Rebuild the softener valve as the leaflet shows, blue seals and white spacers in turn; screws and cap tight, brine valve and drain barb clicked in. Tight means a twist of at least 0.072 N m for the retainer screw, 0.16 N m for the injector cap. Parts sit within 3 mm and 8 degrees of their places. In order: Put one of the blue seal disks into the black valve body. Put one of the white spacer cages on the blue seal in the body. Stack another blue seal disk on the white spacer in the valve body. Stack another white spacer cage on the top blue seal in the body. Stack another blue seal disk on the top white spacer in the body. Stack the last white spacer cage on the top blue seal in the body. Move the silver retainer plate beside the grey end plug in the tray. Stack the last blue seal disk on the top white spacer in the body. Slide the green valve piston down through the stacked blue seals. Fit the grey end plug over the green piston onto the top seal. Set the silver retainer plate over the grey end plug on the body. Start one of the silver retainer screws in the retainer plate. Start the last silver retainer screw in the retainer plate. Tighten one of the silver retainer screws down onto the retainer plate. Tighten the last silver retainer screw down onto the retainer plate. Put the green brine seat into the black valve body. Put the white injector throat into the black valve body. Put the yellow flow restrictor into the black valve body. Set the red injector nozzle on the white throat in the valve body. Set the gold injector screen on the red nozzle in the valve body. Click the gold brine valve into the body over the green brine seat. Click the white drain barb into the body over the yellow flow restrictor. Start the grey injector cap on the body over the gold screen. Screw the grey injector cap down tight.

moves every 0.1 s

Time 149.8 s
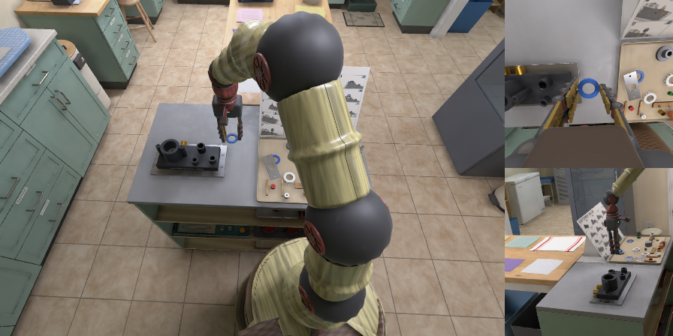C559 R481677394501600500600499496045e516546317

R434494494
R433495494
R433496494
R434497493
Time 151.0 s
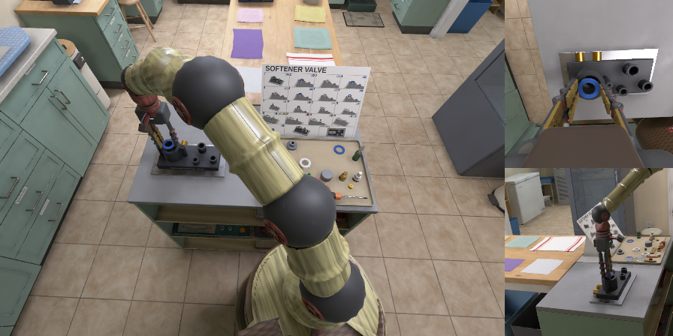C559 R421679388500600500600500496045e486563320

hold
hold
hold
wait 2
R503498500
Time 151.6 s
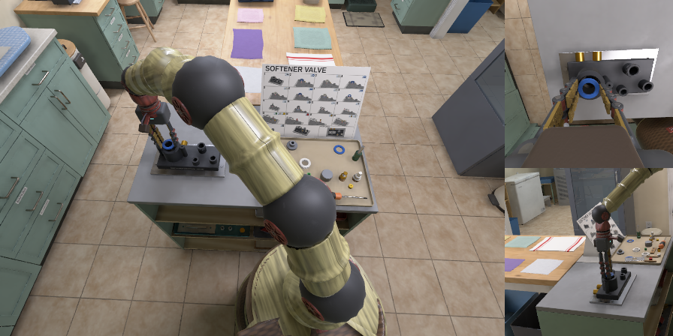C559 R421680388500600500600500496045e486563320

hold
R503498499
hold
hold
hold
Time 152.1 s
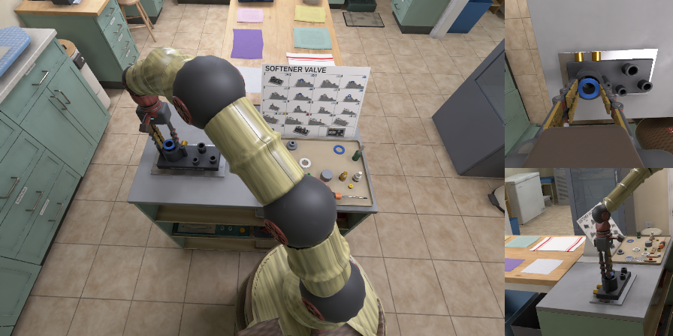C559 R422680388500600500600500496045e486563320

R502502499
R502506499
R502506499
hold
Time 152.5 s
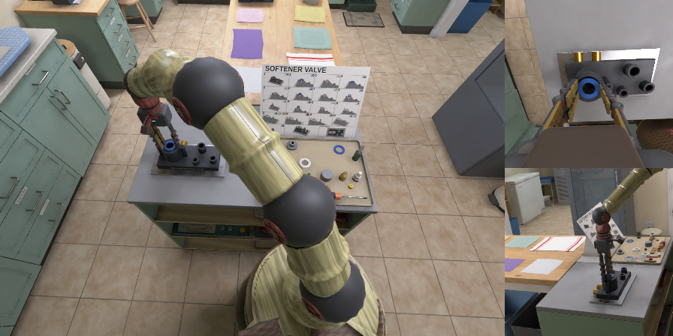C559 R422682388500600500600500496045e486563321

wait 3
R501498499500500500510
R501498500500500500509
hold
hold
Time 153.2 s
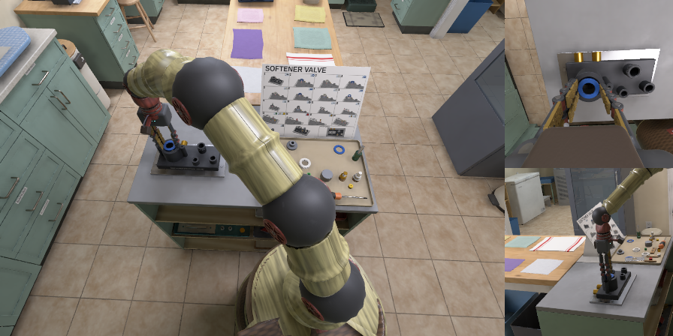C559 R422682388500600500600500496047e486564321

hold
hold
hold
hold
R505491498500500500503
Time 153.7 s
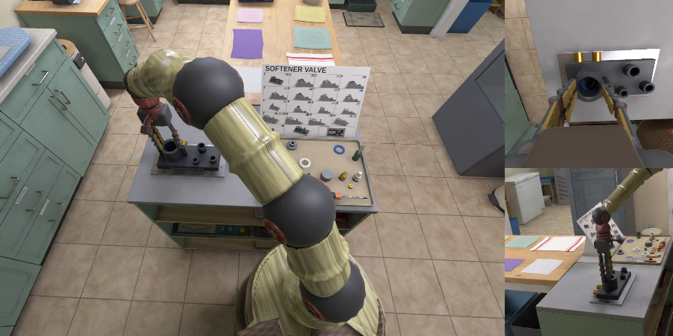C559 R422682388500600500600500496055e486564321

R511483497
R526480495500504500500
R542484492500508500500
R556490489500514500500
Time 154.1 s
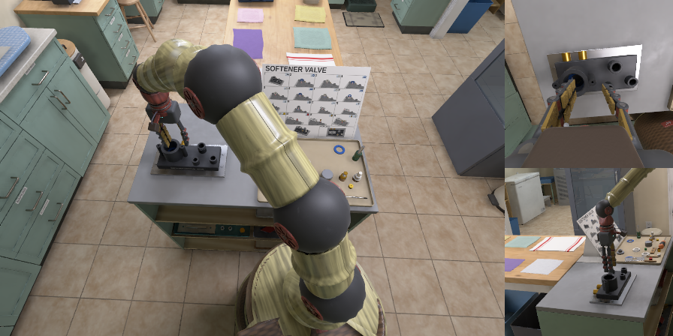C559 R434676386500600500599500489058e493557318

R562493487500519500500
R564497486500524500500
R564500487500527499500
R564502488499529499500
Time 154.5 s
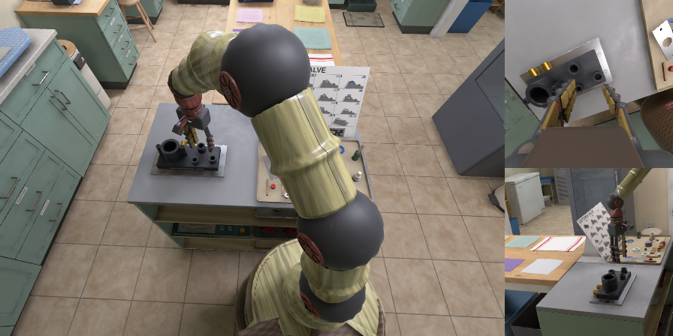C559 R458676382499600501590501456058e506547312

R564504488499530499500
R564504487500531499500
R565506486500532499500
R565507487500532499500
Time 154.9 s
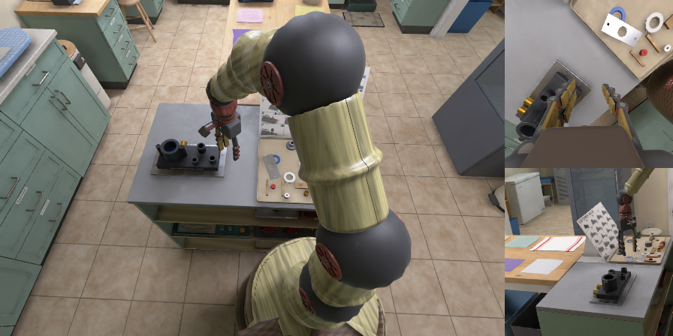C559 R480678377499600500567501426058e518541306

R564509487500532499500
R563510488500531499500
R563512488500529499500
R563514488499527499500
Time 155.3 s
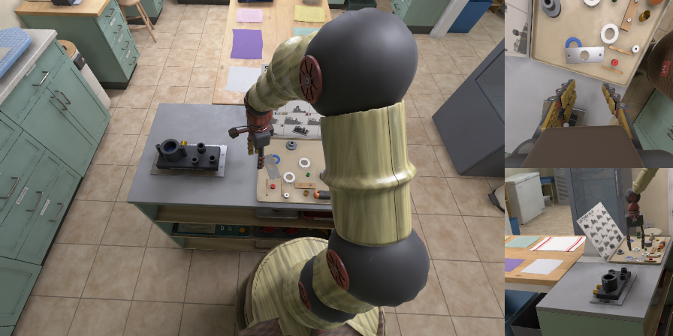C559 R505683373499600500530501405058e528539303

R562517488499524499500
R559519488500521499500
R555522489500517499500
R544523491500510499500
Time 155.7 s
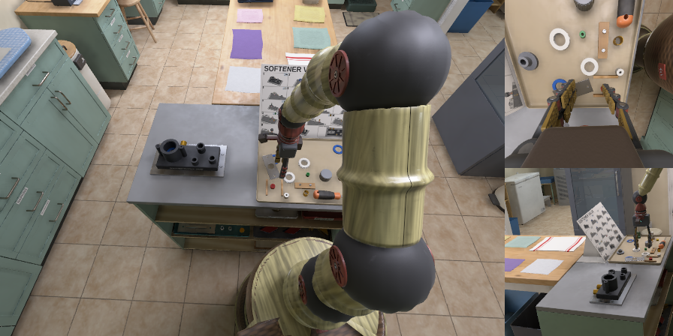C559 R531692368499600500498500400058e537540304

R533523494
R520521496
R510517497500500498500
R503508499
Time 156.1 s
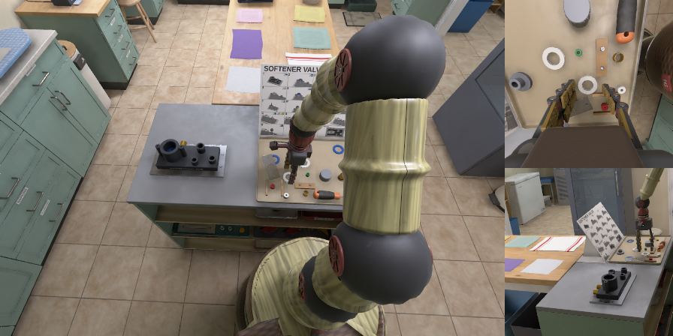C559 R538700366500600499496499400058e540543309

R501502499501500499500
hold
hold
hold
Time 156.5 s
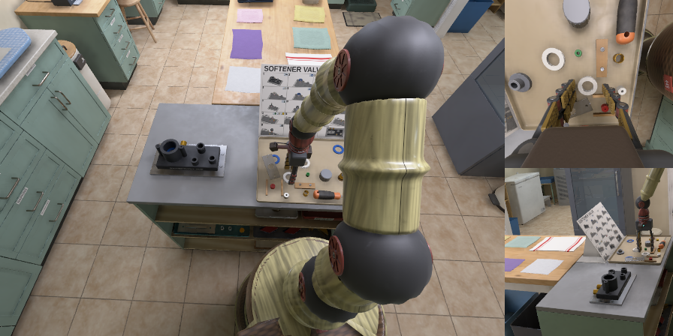C559 R538700366500600500496500400058e540544310

hold
hold
R499499499
hold
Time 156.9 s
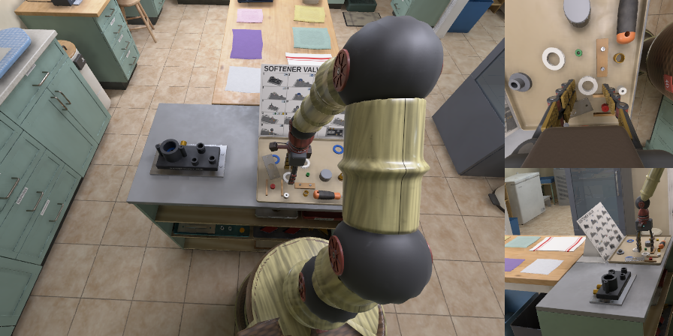C559 R538701366500600500496500400058e540544310

R499499499
hold
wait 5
R500505500
R500511501
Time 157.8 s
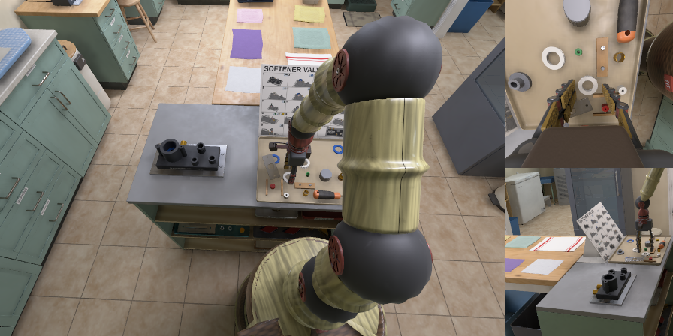C559 R538701367500600500496500400058e540544311

R500513501
R500509501
R500505499
hold
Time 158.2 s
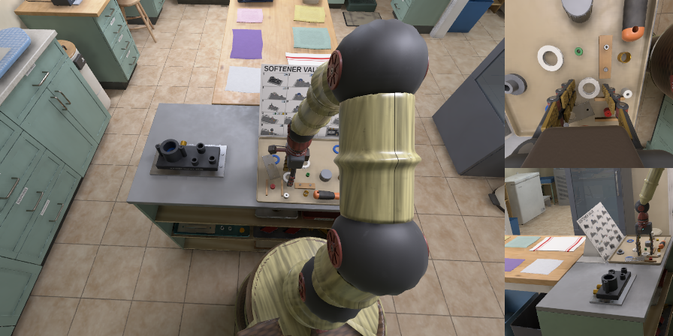C559 R537706367500600500496500400058e540547314

hold
hold
R501498499500500500485
hold
hold
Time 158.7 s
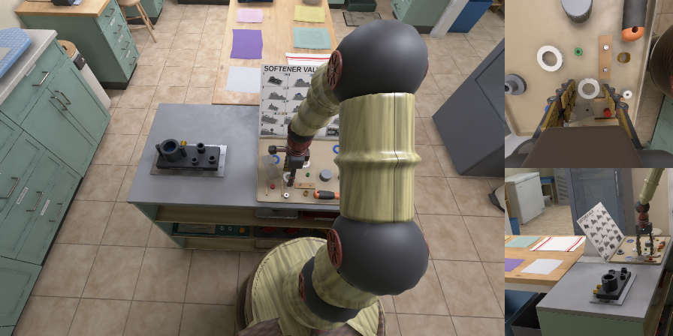C559 R538706367500600500496500400057e540547314

R500499499
hold
hold
hold
hold
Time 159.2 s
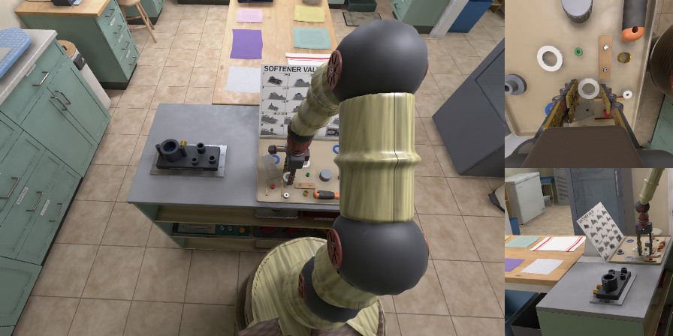C559 R537706367500600500496500400046e539547314

R499488499
R497477500
R486466503
R472464505
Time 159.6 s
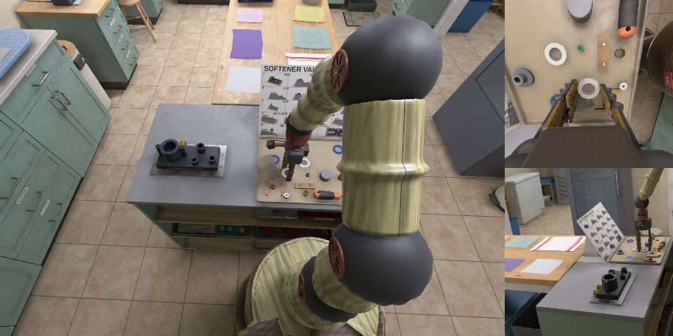C559 R534697368500600501496501400046e539543309

R456465508
R446470510
R440475511
R439478511
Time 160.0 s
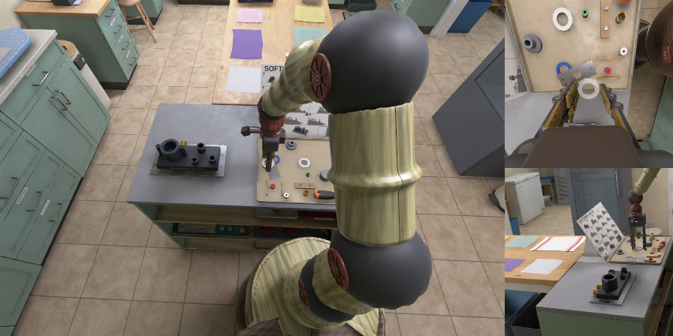C559 R516686371501600500496500400046e531539304

R438481511
R438483511
R437486511
R437487511
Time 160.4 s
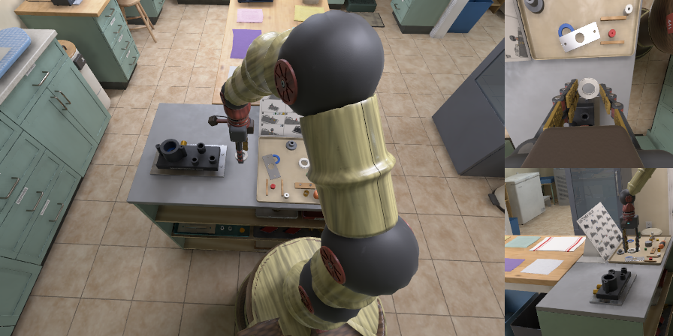C559 R487679376501600500496500400046e522540305

R437489511
R437490511
R437491512
R437492512
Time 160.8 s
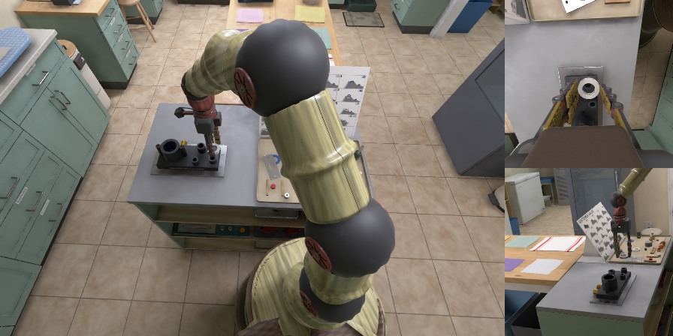C559 R462675381501600500496500400046e511545310

R437494512
R437496512
R439498511
R443501510
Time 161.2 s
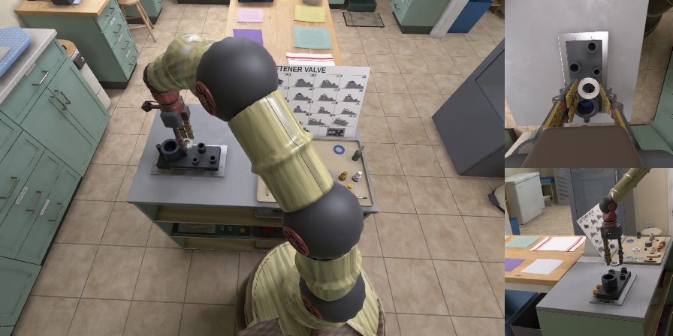C559 R437674385501600500496500400045e497553315

R451504509
R461507507
R475509505
R487509502
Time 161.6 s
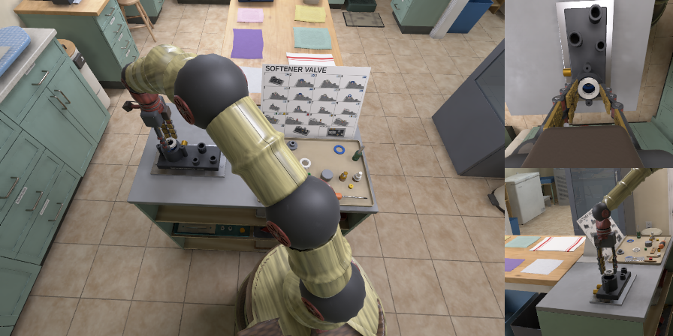C559 R423677388501600500496500400045e488561319

R496505501
hold
hold
hold
hold
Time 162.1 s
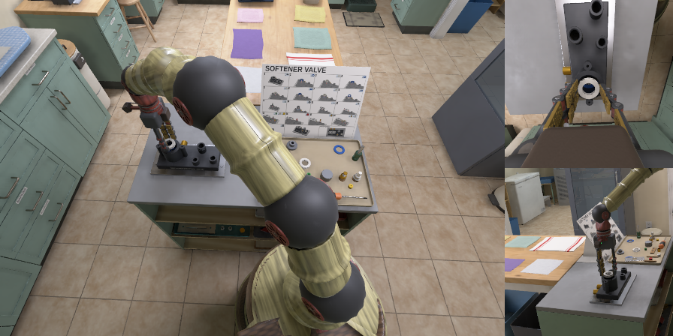C559 R421679388500600500496500400045e486563320

hold
hold
R502497499
hold
hold
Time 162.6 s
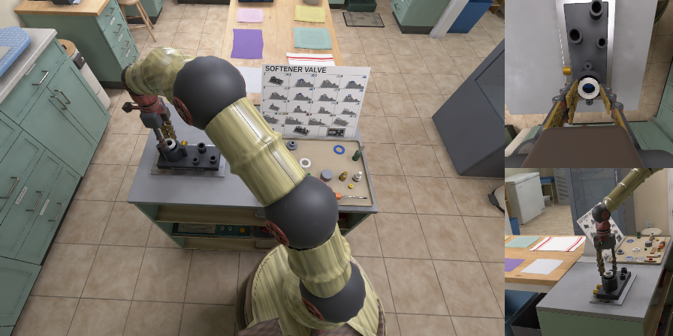C559 R422679388500600500496500400045e487562320

hold
R502502499
R502505499
R502506499
R501504500
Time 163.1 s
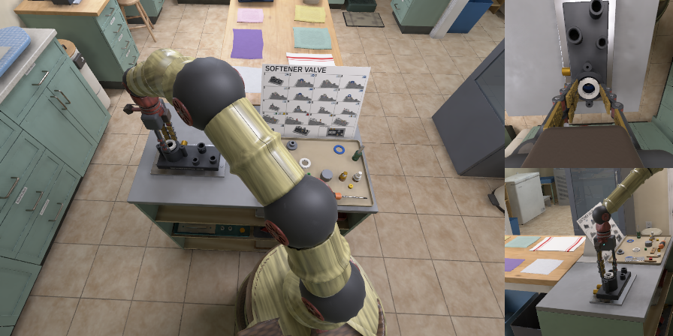C559 R422681388500600500496500400045e486563320

hold
hold
R502498499
hold
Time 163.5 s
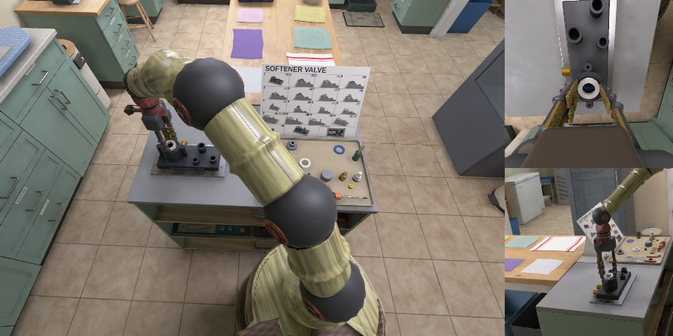C559 R422682388500600500496500400045e486564320

hold
R501498499500500500510
R501498499500500500508
hold
hold
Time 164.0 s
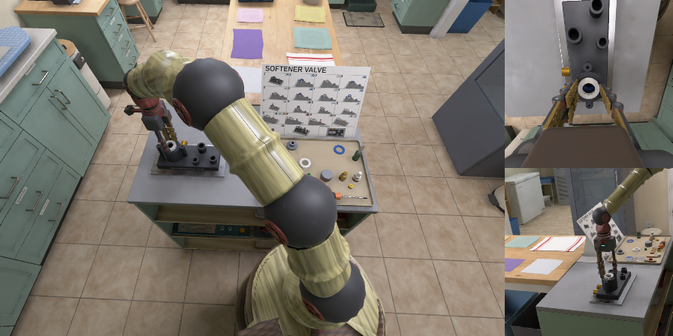C559 R422682388500600500496500400048e486564320

hold
hold
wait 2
R505491500500500500504
R512484500
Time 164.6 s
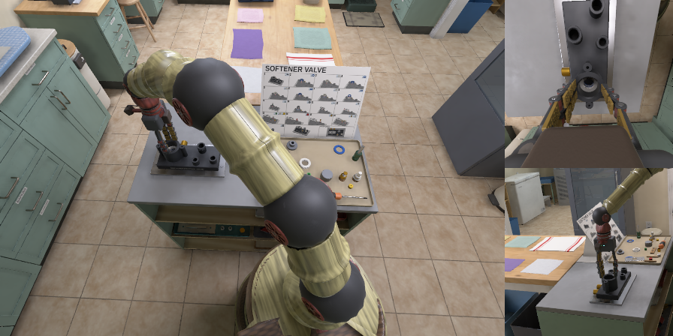C559 R422681388500600500496500400054e486563320

R528481501500498500500
R545485502500496500500
R558490504500492500500
R563493504500488500500
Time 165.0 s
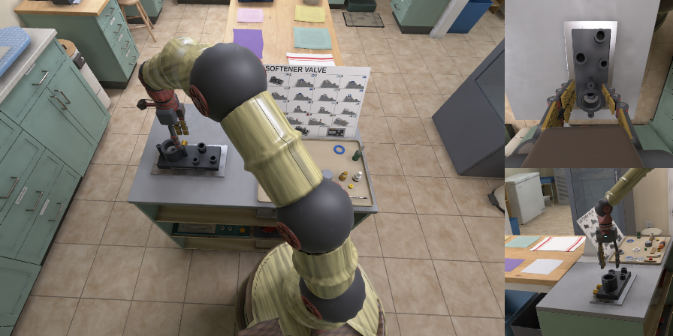C559 R437676389500600500502500400058e496555318

R565496504500486500500
R565498504500484500500
R566499504500482499500
R566500504500481499500
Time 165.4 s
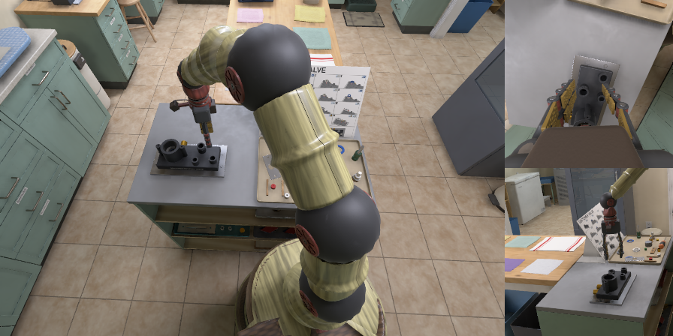C559 R463675391499600501524501403058e509549316

R566500504500480499500
R566501504500479499500
R566502504499478499500
R566503504500478499500
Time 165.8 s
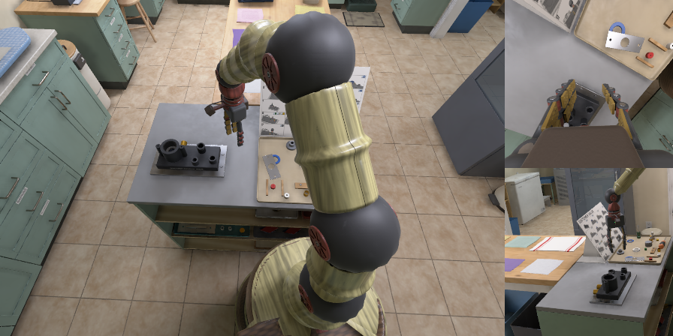C559 R489676393499600500551500414058e520545315

R566504505500478499500
R566504504500477499500
R566505504500477499500
R566506504500477499500
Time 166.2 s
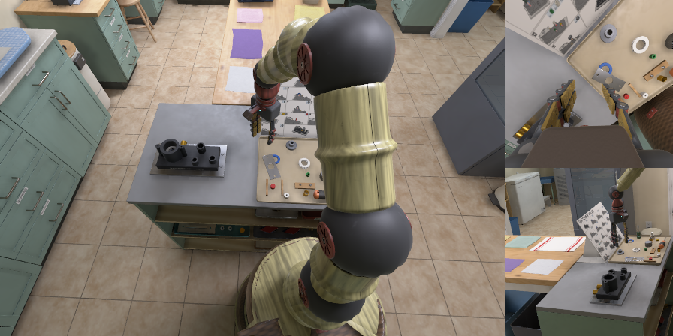C559 R514679395499600500575500434058e531544316

R565507504500478499500
R565507504500478499500
R565508505501479499500
R565508505501480499500
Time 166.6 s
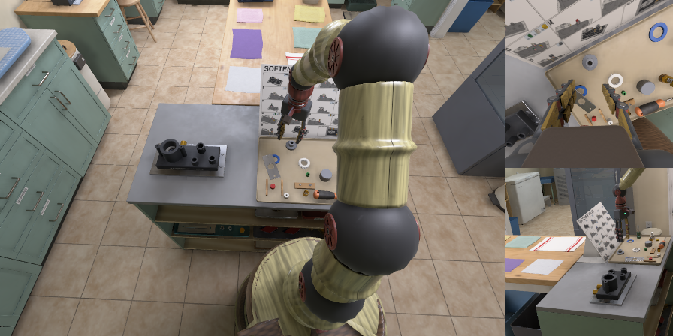C559 R537682397499600500590500456058e541545318

R564510504500481499500
R564511504500482499500
R563513504500484499500
R563514504501486499500
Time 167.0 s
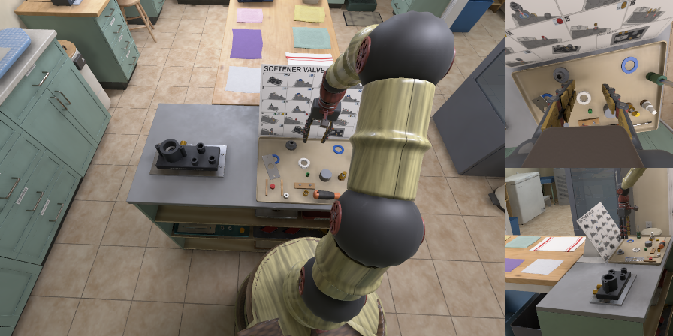C559 R566687400499600500599501484058e553549322

R560517503500488499500
R555519503500491499500
R545520503
R534520502
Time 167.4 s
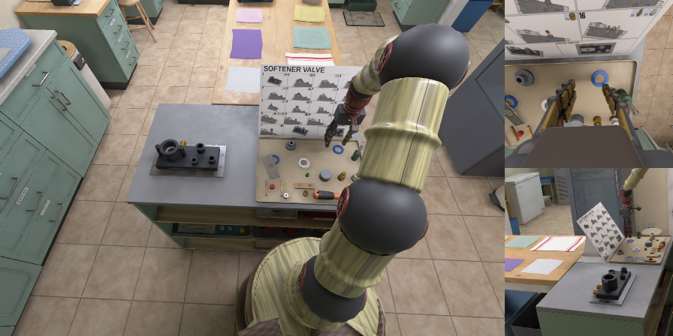C559 R588695401499600499600501496058e564556328

R521518501
R511514500
R503507499
R500502499
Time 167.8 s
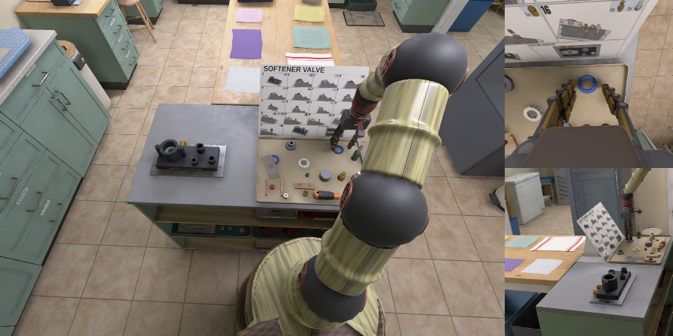C559 R594701401499600499600501496058e567560331

Re501497507
hold
hold
hold
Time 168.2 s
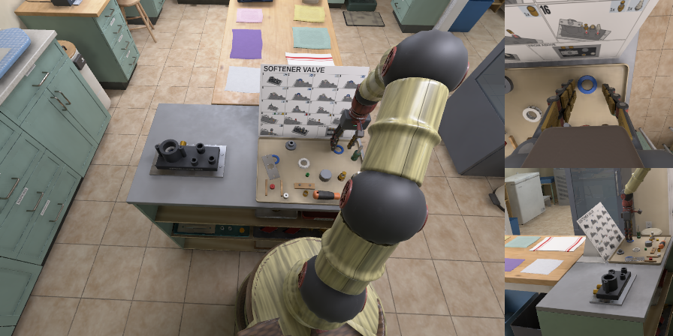C559 R594702402500600500600500496058e568560331

hold
hold
R498498498
R497498498
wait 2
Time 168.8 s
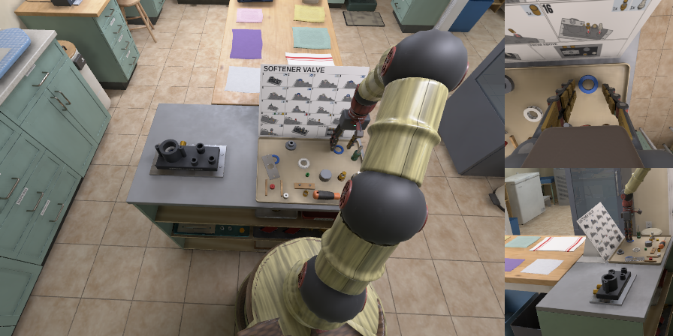C559 R593701401500600500600500496058e567559331

hold
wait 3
R499504499
R498510500
R498513500
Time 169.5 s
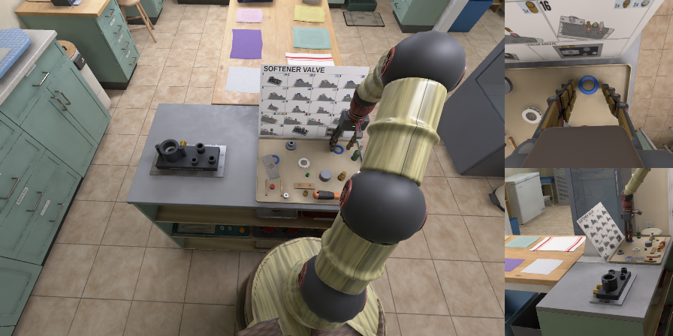C559 R593704402500600500600500496058e568561333

R499508500
R500503499
hold
hold
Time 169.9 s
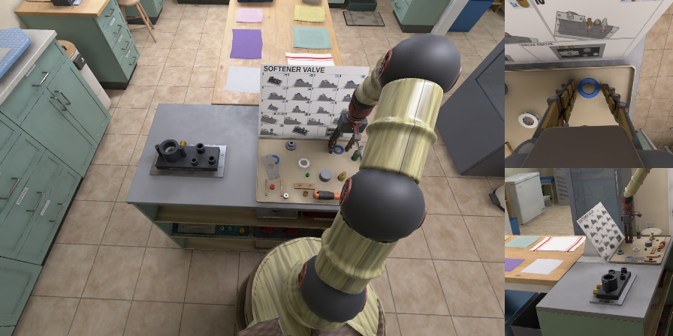C559 R593706402500600500600500496058e568562334

R499498499500500500484
hold
hold
hold
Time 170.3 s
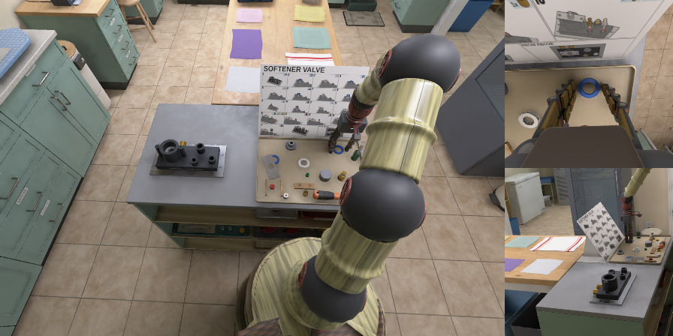C559 R593706402500600499600500496058e568562334

hold
hold
hold
hold
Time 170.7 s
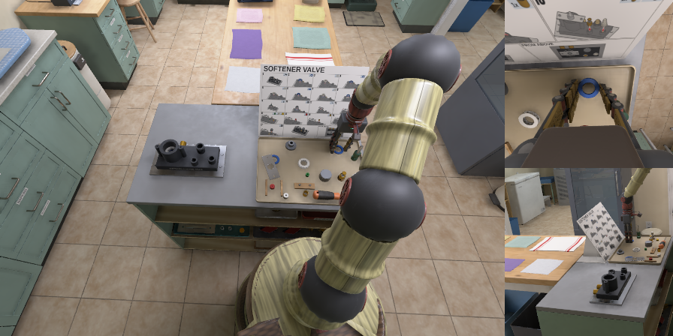C559 R593706402500600500600500496046e568562334

hold
hold
R497489499
R491479498
R477470498
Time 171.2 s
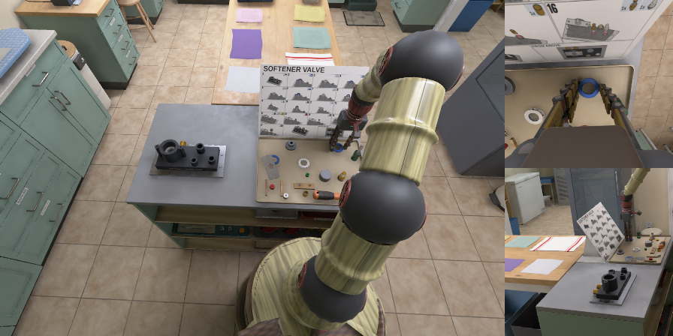C559 R591702402500600500600500496045e566560332

R461468495
R447470495
R441474494500500500500
R438479494
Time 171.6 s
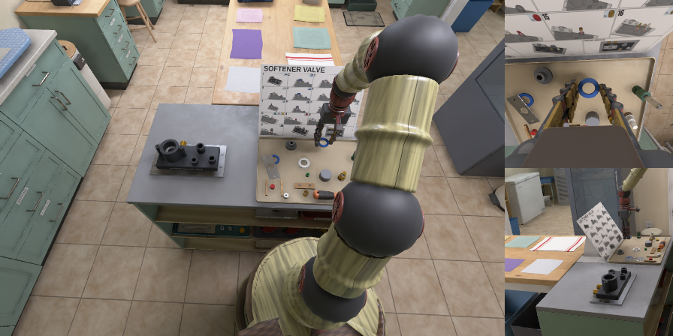C559 R573692401501600500600499496045e556552326

R438482494
R437484494
R437485494
R436486494
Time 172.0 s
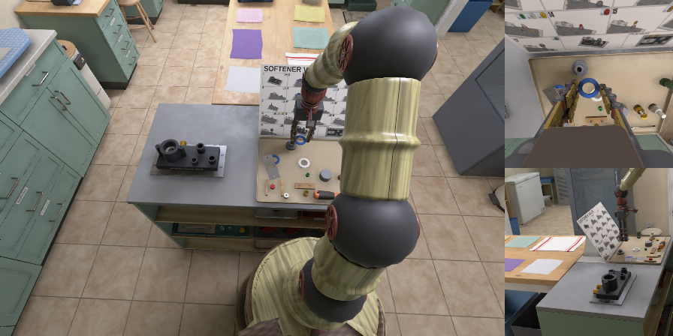C559 R545685398501600500600499496045e544546321

R436487494
R435488494
R435489494
R436490494
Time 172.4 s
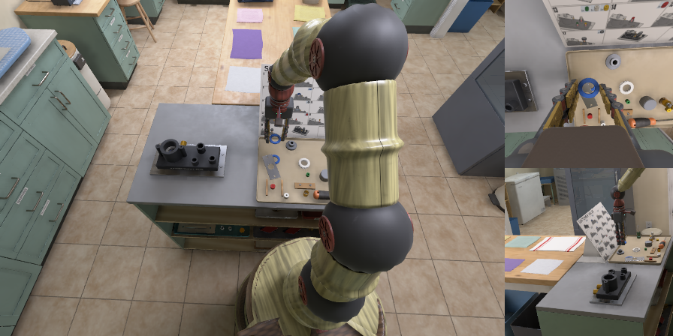C559 R520681396501600500600499496045e534544317

R436491494
R436491495
R436492495
R436492495
